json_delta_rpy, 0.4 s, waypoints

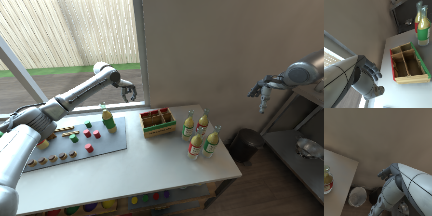R 606 -434 1132, 0 1 -100, 98 -20 -1, 104, tips 9 -10 133, 25 112 135, 7 113 135, -11 113 131. L 767 211 1023, -5 5 -100, -71 70 7, 23, tips 15 -31 134, 25 -71 135, 7 -70 135, -11 -44 72. Base. Camera 141 0 1487, 76 1 -65, 1 -100 0

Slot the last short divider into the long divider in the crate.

{"right": {"position": {"x": -0.1, "y": 0.4, "z": 0.2}, "rotation": {"roll": -0.1, "pitch": 0.0, "yaw": 0.0}, "thumb": {"thumb_x": 0.0, "thumb_y": 0.1, "thumb_z": 0.0}, "index": {"index_x": 0.0, "index_y": -0.1, "index_z": 0.0}, "ring": {"ring_x": 0.0, "ring_y": -0.1, "ring_z": 0.0}}, "left": {"position": {"x": -8.5, "y": 155.8, "z": 9.4}, "rotation": {"roll": -0.3, "pitch": -0.9, "yaw": 14.9}, "grip": 0.22, "thumb": {"thumb_x": 0.3, "thumb_y": 0.1, "thumb_z": 0.0}, "ring": {"ring_x": 0.2, "ring_y": 0.5, "ring_z": -0.1}}, "base": {"forward": 0.1, "left": -0.2, "turn_left": 0.0}}
